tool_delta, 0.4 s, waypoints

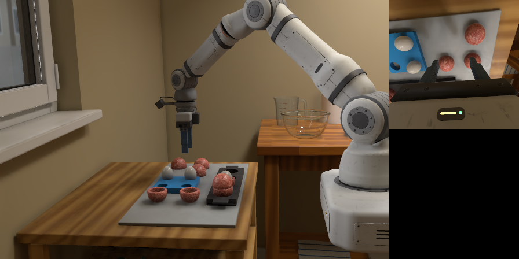R -39 341 1558, 0 100 0, 16 0 99, 68. Base. Camera 440, -1 18 98, 100 4 0

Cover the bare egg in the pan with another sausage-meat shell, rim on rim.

R543559521499501500500 B500500500
